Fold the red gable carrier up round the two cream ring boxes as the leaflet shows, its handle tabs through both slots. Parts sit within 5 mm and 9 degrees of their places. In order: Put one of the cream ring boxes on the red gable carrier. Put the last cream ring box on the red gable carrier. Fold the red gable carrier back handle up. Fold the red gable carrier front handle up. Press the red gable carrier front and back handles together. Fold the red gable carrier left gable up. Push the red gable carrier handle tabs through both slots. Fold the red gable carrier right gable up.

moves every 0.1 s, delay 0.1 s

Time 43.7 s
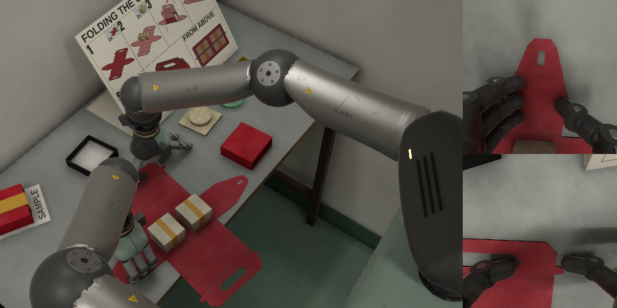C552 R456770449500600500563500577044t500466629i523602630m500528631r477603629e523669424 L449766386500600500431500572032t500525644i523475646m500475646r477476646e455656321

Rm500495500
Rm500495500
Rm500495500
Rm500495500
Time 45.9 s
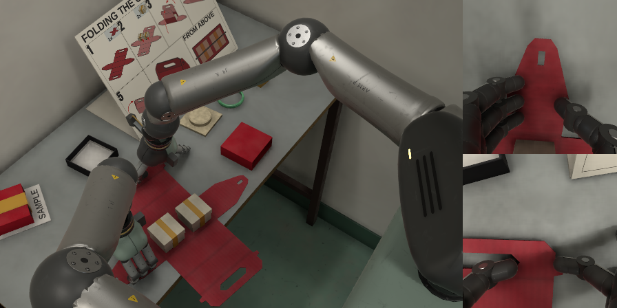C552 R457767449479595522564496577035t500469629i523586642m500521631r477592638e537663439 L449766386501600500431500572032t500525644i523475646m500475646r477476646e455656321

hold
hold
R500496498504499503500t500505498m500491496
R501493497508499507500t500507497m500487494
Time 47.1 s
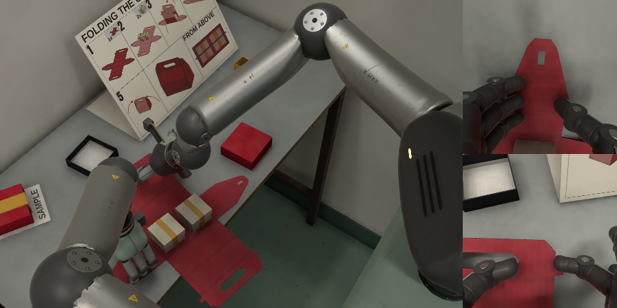C552 R458760447456576547566492575034t500469629i523580644m500521632r477585642e543660443 L449766386501600500431500572032t500525643i523475646m500475646r477476646e455656321

R505491493509499508500r500498501
R506490491508499507500i500499500r500495503
R509487488508500507500
R511486485508500506500
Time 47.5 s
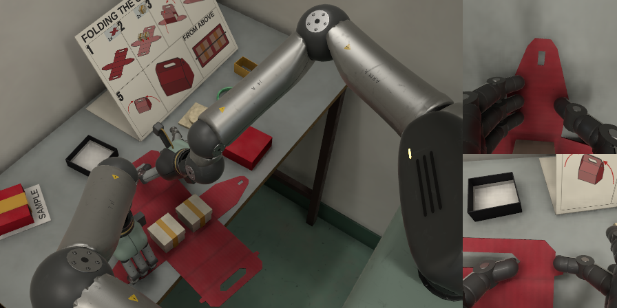C552 R460755445446562557567491573034t500469630i523578645m500521632r477582643e544662444 L449766386501600500431500572032t500525643i523475646m500475646r477475646e455656321

R513488483505499504500
R514490482
R515493481
R514494481e492498494
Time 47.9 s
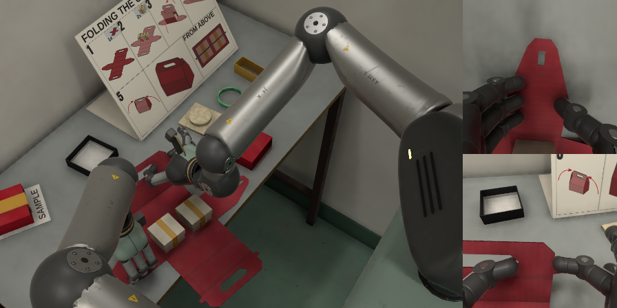C552 R466749440443555561568491573034t500469630i523578645m500520630r477580645e543663444 L449766386501600500431500572032t500525643i523475646m500475646r477475646e455656321

R511490484e492492493
R508484488e493484493
R508482489e493476491
R510483487e490475488
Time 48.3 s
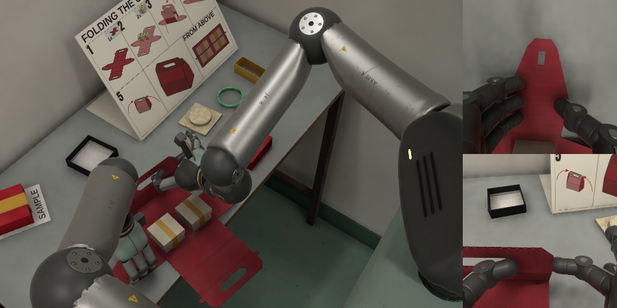C552 R470744434443555561568490573033t500468630i523578645m500519629r477580645e539657440 L449766386501600500431500572032t500525643i523475646m500475646r477475646e455656321

R512488485e488476485
R513493483499499499500e486475481
R514497481e481474473
R515499481e478475466
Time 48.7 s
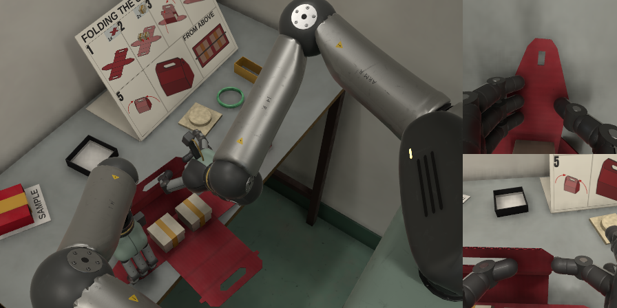C552 R475739429442555560567491573033t500468630i523578645m500519629r477580645e532646431 L449766386501600500431500572032t500524643i523475646m500475646r477475646e455656321

R515501482t500509497m500490497e478478463
R513502487t500506499m500494499e482482467
R503501499t500500502i500525484m500504505r500522485e493486481
R497500505t500501502m500502505
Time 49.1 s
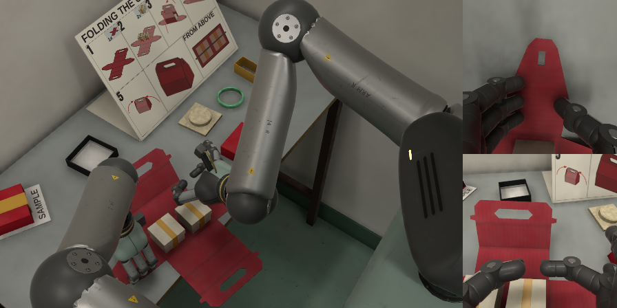C552 R481740422442556560567490574011t500478627i523579645m500507626r477581644e525638418 L449766386501600500431500572031t500524643i523475645m500475646r477476646e456656321

R497500504t500504502m500499504r500517487
Rt500507500
Rt500508500m500495500
Rt500507500 L500500499
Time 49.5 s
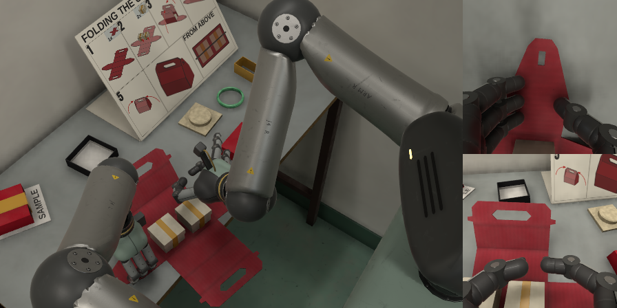C552 R480740424443556560567490573010t500480629i523602630m500508631r477600632e525637418 L449766386501600500431500572031t500524643i523475645m500475646r477476646e455656321

Rt500505500
Rt500505500 L500500500m500502500
Rt500505500 Lt500498500i500501500r500501500
Rt500505500
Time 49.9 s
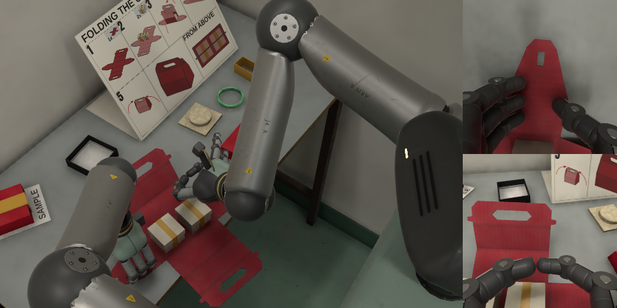C552 R479740424443556560567490573000t500488629i523602629m500504631r477599633e525637418 L449766386501600500431501572028t500522643i523476646m500477646r477477646e455656321

Rt500502500m500503500r500503498 Lt500505502i500499501m500498501r500498501
R499499501497505500500t500498500m500506500e501494497 L501502500m500497501
R496499504492511501500t500493500m500509500r500504496e503488496 L501504500i500498501
R494499505490514501500t500490500m500511500r500502498e506490502 L501507499t500505501m500497501r500498500
